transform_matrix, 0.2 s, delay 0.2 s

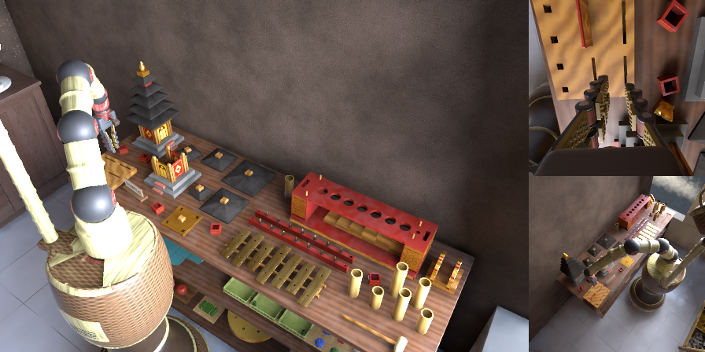R 578 414 157, 0 -1 -100, 98 -19 0, 22. Base. Camera -657 -854 1422, 68 29 -67, 37 -93 -2
matrix: 0.193 0.981 0.004 0.578 0.981 -0.193 -0.006 0.414 -0.005 0.005 -1.000 0.157; gripper: 0.022
base: 0.000 0.000 0.000

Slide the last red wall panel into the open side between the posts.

matrix: 0.185 0.983 0.000 0.552 0.983 -0.185 0.000 0.499 0.000 0.000 -1.000 0.142
